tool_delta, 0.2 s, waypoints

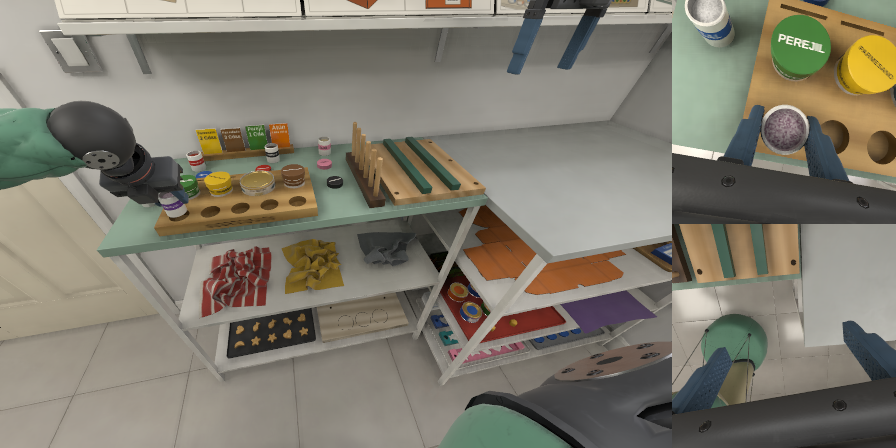R 359 89 519, 0 100 0, 94 0 34, 110. L -351 326 445, -10 87 49, 98 0 20, 39. Base. Camera 398, 0 67 75, 100 0 0

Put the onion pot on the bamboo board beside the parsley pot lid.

R500500500 L499501501500500500491 B500500500
